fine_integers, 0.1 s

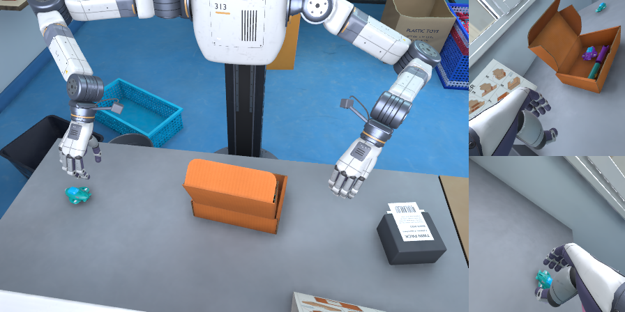R 528 -364 884, -1 0 -100, 98 -19 -1, 47, tips 15 16 124, 21 78 126, 4 78 125, -13 78 122, -28 80 110. L 504 327 896, 0 0 -100, -80 61 0, 37, tips 15 -21 124, 21 -73 125, 4 -73 125, -13 -73 122, -27 -76 109. Base. Camera 1093 137 1608, -67 -11 -74, -14 99 -1
52795,-36431,88380,-24158,-19992,38,4725,1469,1556,12428,2135,7790,12570,379,7772,12526,-1272,7829,12188,-2779,8027,10962,50400,32728,89557,-13950,28132,-55,3671,1469,-2105,12401,2106,-7261,12504,399,-7292,12501,-1251,-7341,12160,-2712,-7560,10914,0,0,0

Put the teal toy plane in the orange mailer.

54970,-42126,86652,-24352,-19841,-40,4699,1459,1509,12431,2132,7794,12568,377,7762,12528,-1273,7811,12185,-2784,8041,10960,50389,32754,89541,-13950,28134,-42,3639,1487,-2163,12404,2104,-7266,12502,400,-7298,12498,-1249,-7329,12157,-2710,-7492,10914,-1,-11,-1
